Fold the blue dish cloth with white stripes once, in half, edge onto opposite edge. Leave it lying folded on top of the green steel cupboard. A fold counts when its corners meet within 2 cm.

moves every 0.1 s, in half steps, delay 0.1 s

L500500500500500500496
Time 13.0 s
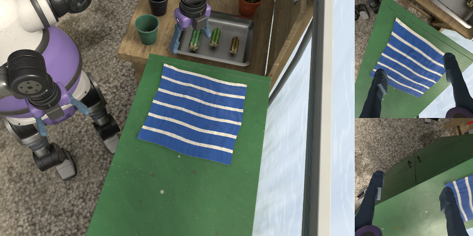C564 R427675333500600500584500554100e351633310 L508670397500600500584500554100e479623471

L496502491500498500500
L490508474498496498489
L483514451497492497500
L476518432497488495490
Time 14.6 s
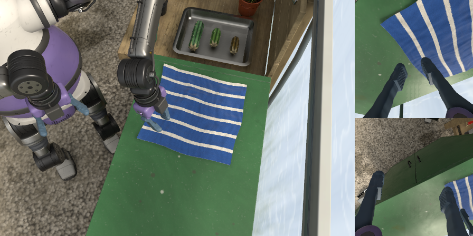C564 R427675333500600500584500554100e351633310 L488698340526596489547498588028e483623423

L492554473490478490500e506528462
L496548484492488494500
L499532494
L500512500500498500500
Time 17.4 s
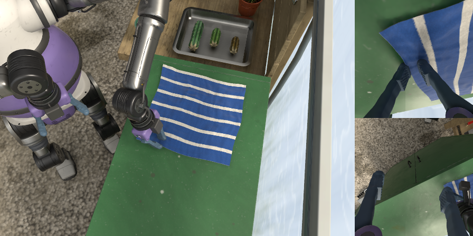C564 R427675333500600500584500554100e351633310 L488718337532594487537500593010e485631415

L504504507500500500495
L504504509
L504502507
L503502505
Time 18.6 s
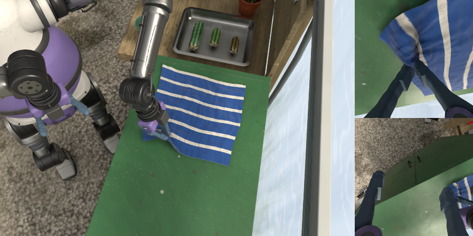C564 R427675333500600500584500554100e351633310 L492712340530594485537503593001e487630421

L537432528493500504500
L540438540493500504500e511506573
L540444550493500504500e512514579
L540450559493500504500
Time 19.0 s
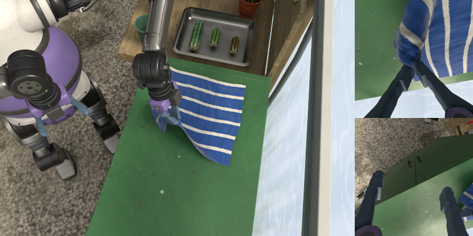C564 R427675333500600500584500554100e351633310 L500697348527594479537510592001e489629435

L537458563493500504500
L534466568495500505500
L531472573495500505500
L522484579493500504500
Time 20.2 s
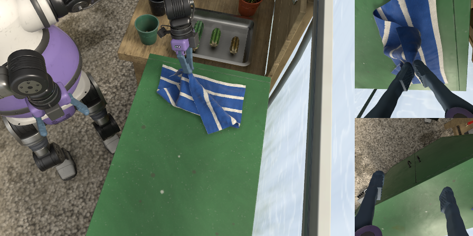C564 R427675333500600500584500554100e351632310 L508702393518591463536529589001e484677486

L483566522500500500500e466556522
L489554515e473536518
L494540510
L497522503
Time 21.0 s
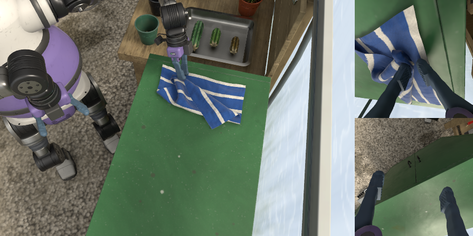C564 R427675333500600500584500554100e351633310 L505717399517591463536530589017e474692492

L506492515
L504486509506500499500
L503476503514500497500
L506466499520500498500
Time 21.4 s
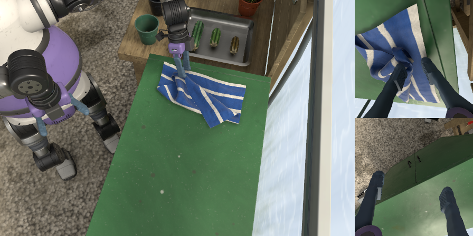C564 R427675333500600500584500554100e351633310 L506713401518593467536525590028e476690491

L510462498524500497500
L515460494526502496500
L519462494526502498500
L517470494520500499500
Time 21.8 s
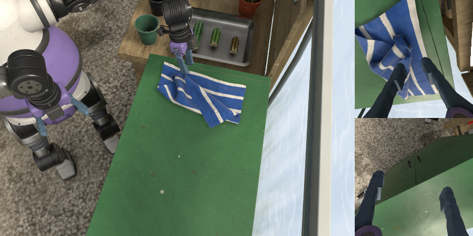C564 R427675333500600500584500554100e351633310 L509705400519597485537507593028e485672484

L513482495514500499500
L508492498
L502498500502500500500
hold
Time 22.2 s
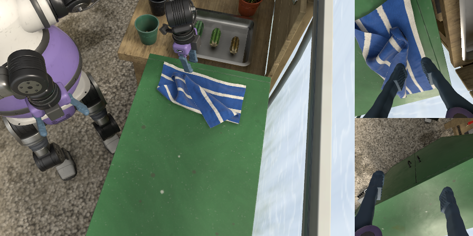C564 R427675333500600500584500554100e351633310 L511702400520598492537500593028e487665481

L500500500
L502500498
L507500484500504498500
L510500465500508498500
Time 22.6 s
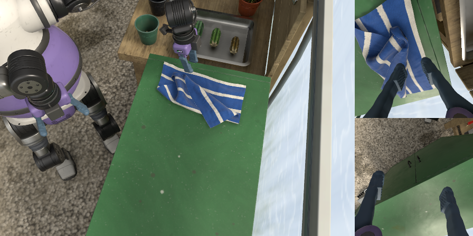C564 R427675333500600500584500554100e351633310 L511702398521597491538500592028e488664480

L518502443498512498500
L526502424498516498500
L529504411497522497500
L531506401495528497500e516442416
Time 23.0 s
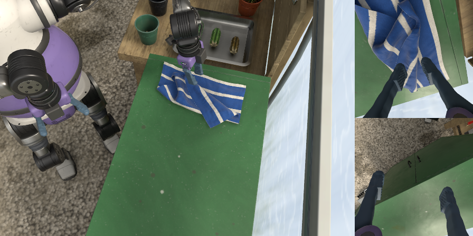C564 R427675333500600500584500554100e351633310 L516703383521597488549500587028e491648468

L531510401495532495500
L530514407495536495500
L525516420493536495500
L520518436493536495500
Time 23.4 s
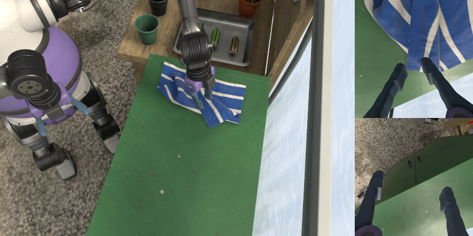C564 R427675333500600500584500554100e351633310 L522705364519596482567501574028e493641454

L516522453492538494500
L512524464494536493500e502502481
L507522476495534495500e501500485
L505522485495530497500e501502494
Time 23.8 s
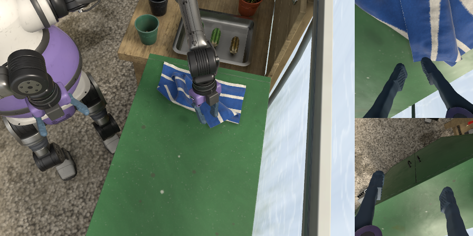C564 R427675333500600500584500554100e351633310 L525710354517595473585500553028e494641445

L502530491497520497500e500500492
L501534496498508498500e502502489
L500528498
L500520500
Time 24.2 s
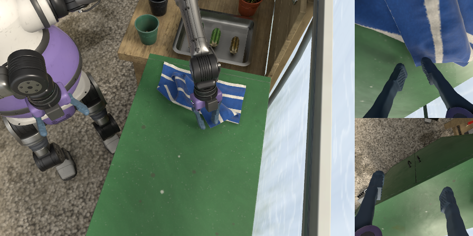C564 R427675333500600500584500554100e351633310 L525717353514594469591500542028e494642443

hold
hold
hold
L505506503500500502493
L507506505500500502486
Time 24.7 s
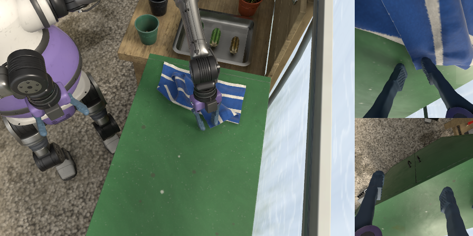C564 R427675333500600500584500554100e351633310 L525718352515594468591500542028e494642443

L507506505
L507504505500500500495e499494496
L507504505
L507502505500500500495
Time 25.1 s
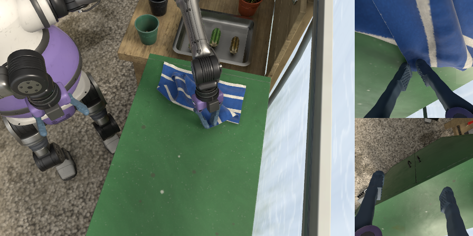C564 R427675333500600500584500554100e351632310 L527718353515594468591500542008e494641443

L509502504
L509502504
hold
hold
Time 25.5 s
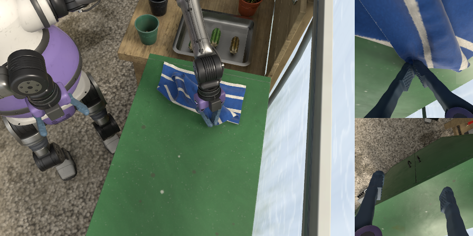C564 R427675333500600500584500554100e351632310 L529718354515594468591500542000e494642443

hold
L506484507495492505500
L509464514490482510500
L515454521487480513500
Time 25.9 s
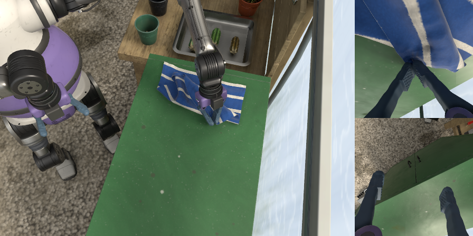C564 R427675333500600500584500554100e351632310 L530715356513593466588505548000e494642446

L518456525487482513500
L512474516492488510500
hold
hold
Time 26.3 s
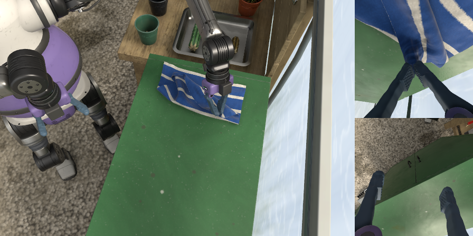C564 R427675333500600500584500554100e351632310 L532709359510592461582515555000e494643452

hold
L508490508497492503500
L516480517492486508500
L522478526487482513500
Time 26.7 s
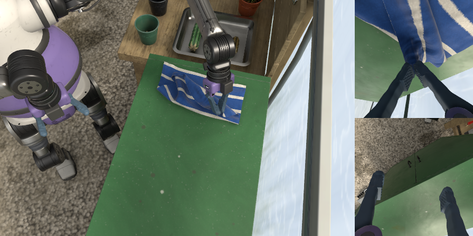C564 R427675333500600500584500554100e351632310 L534707361509591459579518559000e493644454

L527480531485478516500
L533484536483476516500
L536486539483474516500
L537494545485474516500
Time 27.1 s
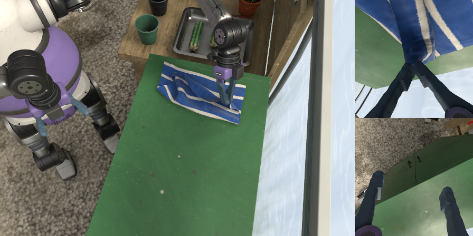C564 R427675333500600500584500554100e351632310 L540703367507587450566533567000e493647461

L537502545485476516500
L537510547483476516500
L537514545483476516500
L535520545483476516500
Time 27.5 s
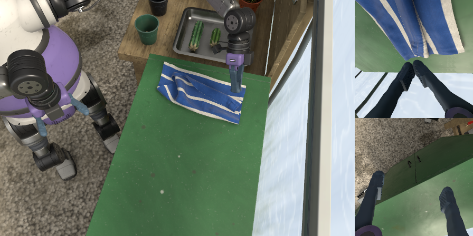C564 R427675333500600500584500554100e351633310 L549704379507580440545551573000e491655471

L533528544485476516500
L528534541485476516500
L523536536487480513500
L516534527494488508500
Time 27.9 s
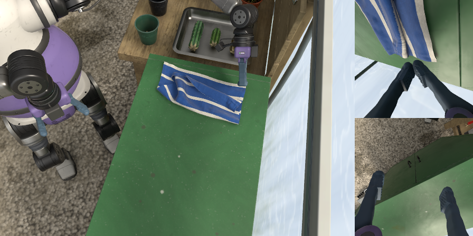C564 R427675333500600500584500554100e351633310 L555711388509573433525564573000e490661476

L511530520
L504516509
L501506504
hold
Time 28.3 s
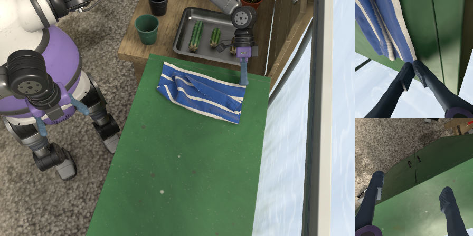C564 R427675333500600500584500554100e351632310 L557715391509573433523564573000e489662477

L500500500
L500498498500500498507
L500490498503502497500
L497480497509504496511
L493470489515506493500
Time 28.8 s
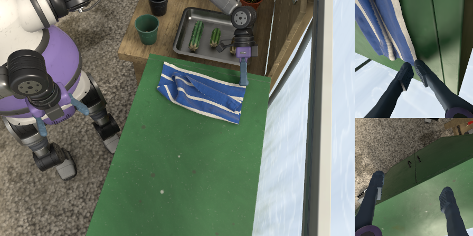C564 R427675333500600500584500554100e351632310 L557714390510574434525563574009e490662476

L488466482520508489510
L481466471524508486500
L475470463527510484503
L470480458529510483500e510460463
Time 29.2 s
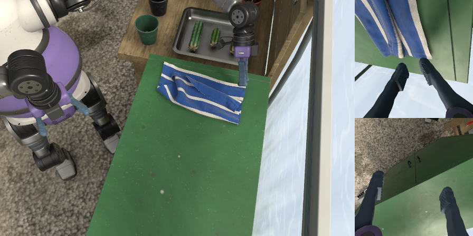C564 R427675333500600500584500554100e351632310 L553707385513583446534547581025e491656472

L469488454527510486500e509458457
L471498455527510486500e507456451
L472504459527512486500e506458447
L476514467527512486500e504464448
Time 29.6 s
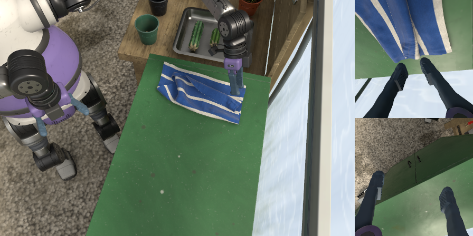C564 R427675333500600500584500554100e351633310 L547705376520591463546524586025e493646461

L482522473527510486500e504470446
L487528478524508486500
L488536484516506490500
L494540491509504496500
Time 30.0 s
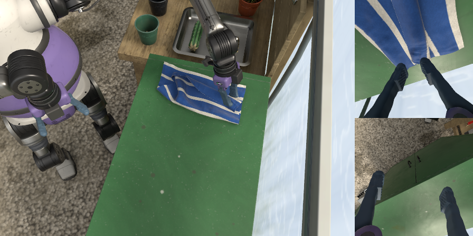C564 R427675333500600500584500554100e351633310 L543710370528594479553503585025e493641451

L497538497
L500528500
L500516500
L500506500
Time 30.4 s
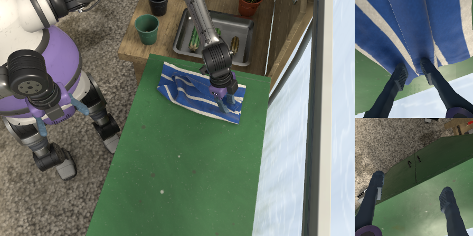C564 R427675333500600500584500554100e351633310 L542717369529594482554500584025e494642448

hold
hold
hold
hold
L502500502495500503494
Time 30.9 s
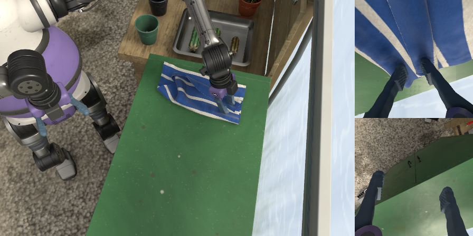C564 R427675333500600500584500554100e351633310 L542718369529594482554500584025e494642449

L503500503491500506490
L503500505493500504500
L503502505496500501494
L503502505
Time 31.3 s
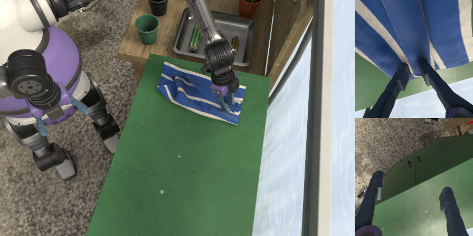C564 R427675333500600500584500554100e351633310 L543717370526594477554505584010e494644451

L506500507500500500493
L506500507
L504500507
hold
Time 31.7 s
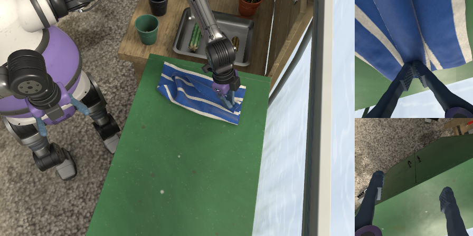C564 R427675333500600500584500554100e351633310 L544718371526594477554506584000e494644452

hold
hold
L500490500500500500510
L498478500502500500522
L488474501505500497500
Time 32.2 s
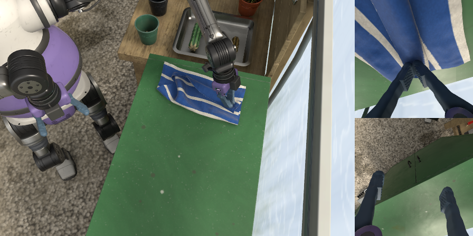C564 R427675333500600500584500554100e351633310 L544717372526594477554505584000e494644453

L478480501509500494500
L484494502
L494508501
L500520500
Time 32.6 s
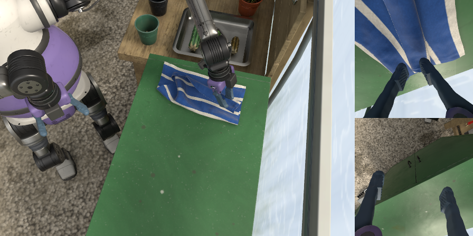C564 R427675333500600500584500554100e351633310 L541713372529594481554500584022e493642453

L500522500
L500518500
L500514500
hold
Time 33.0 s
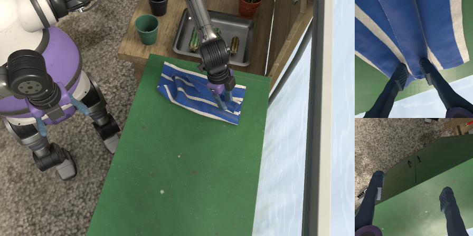C564 R427675333500600500584500554100e351633310 L541717372529594481554500584022e493643453

hold
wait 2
L502504502502500500495
L503504503503500497490
L503504505
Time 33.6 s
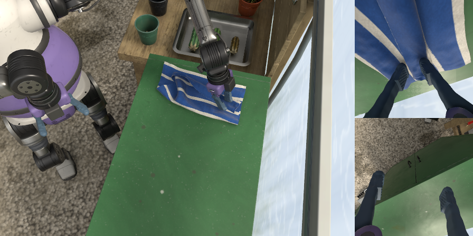C564 R427675333500600500584500554100e351633310 L541718372529594482554499584022e493642452

L504504507502500500490
L504502507500500500495
L505502505500500500495
L505500505
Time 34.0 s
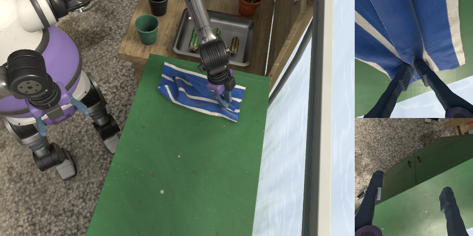C564 R427675333500600500584500554100e351633310 L541718373530594483554498584003e493643453

L503500505500500500495
hold
hold
hold
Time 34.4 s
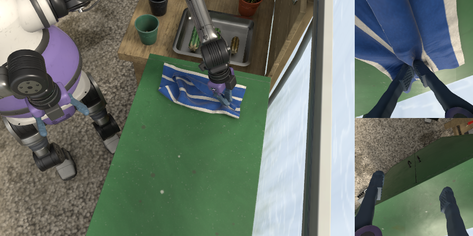C564 R427675333500600500584500554100e351633310 L542718374530594483554498584002e493643454

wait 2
L505488505491496506500
L509472510482492510500
L510466518478490513500
L511470520480492513500
